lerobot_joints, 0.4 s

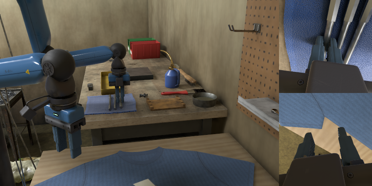R joints -12 29 71 0 -101 -76, 592 -109 92, -2 0 -100, 100 -4 -2, 44. L joints 32 -1 100 0 -99 -83, 379 398 20, 0 0 -100, -78 -62 0, 10. Torso joints 832. Base. Camera 1075 -504 450, -51 79 -33, 84 54 -3
{"right_j1.pos": -11.7, "right_j2.pos": 29.0, "right_j3.pos": 71.0, "right_j4.pos": 0.2, "right_j5.pos": -101.2, "right_j6.pos": -76.2, "right_grip.pos": 47, "left_j1.pos": 31.6, "left_j2.pos": -0.9, "left_j3.pos": 99.6, "left_j4.pos": 0.2, "left_j5.pos": -98.8, "left_j6.pos": -83.1, "left_grip.pos": 11, "t1.pos": 831.8, "forward.pos": 0.0, "left.pos": 0.0, "turn_left.pos": 0.0}

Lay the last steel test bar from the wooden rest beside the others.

{"right_j1.pos": -11.7, "right_j2.pos": 29.0, "right_j3.pos": 71.0, "right_j4.pos": 0.2, "right_j5.pos": -101.2, "right_j6.pos": -76.2, "right_grip.pos": 47, "left_j1.pos": 31.6, "left_j2.pos": -0.8, "left_j3.pos": 98.8, "left_j4.pos": 0.2, "left_j5.pos": -98.1, "left_j6.pos": -83.0, "left_grip.pos": 27, "t1.pos": 831.8, "forward.pos": 0.1, "left.pos": 0.0, "turn_left.pos": 0.0}
